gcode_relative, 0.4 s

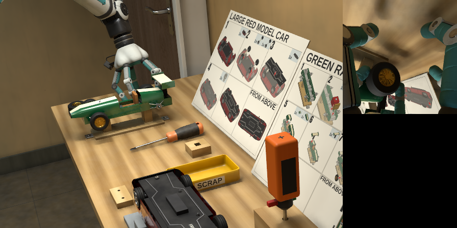R 600 332 51, 13 -37 -92, 93 -27 25, 100, tips 0 -58 146, 55 -18 147, 34 47 147, -34 47 147, -56 -18 147. Base. Camera 218 -1226 628, 26 89 -38, 94 -32 -11

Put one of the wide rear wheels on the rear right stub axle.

G91 G1 X-0.1 Y-2.4 Z-0.7 A0.0 B0.0 C0.0 S98.8
M100 (ring) -1.0 0.0 -0.7
M100 (little) 0.7 0.3 -1.0
